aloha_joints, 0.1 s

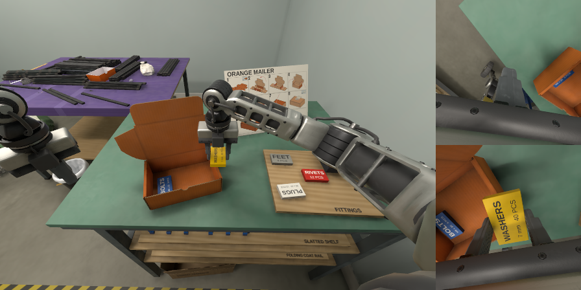R joints 64 26 -63 87 -115 103 -112, 486 -121 129, 0 0 -100, -27 -96 0, 49. L joints 76 54 -73 99 -97 96 -111, 461 270 179, 1 -1 -100, 44 -90 1, 0. Torso joints 465. Base. Head -15 43. Camera 120 -22 524, 71 -19 -68, -26 -97 0
[1.327, 0.944, -1.279, 1.720, -1.700, 1.673, -1.940, 0.00, 1.111, 0.449, -1.099, 1.521, -2.006, 1.791, -1.947, 0.44, 0.465, 0.000, 0.000, 0.000, -0.263, 0.743]

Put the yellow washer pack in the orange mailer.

[1.327, 0.944, -1.278, 1.720, -1.698, 1.673, -1.940, 0.02, 1.154, 0.283, -1.160, 1.404, -2.020, 1.764, -2.026, 0.41, 0.465, 0.000, 0.000, 0.000, -0.263, 0.743]
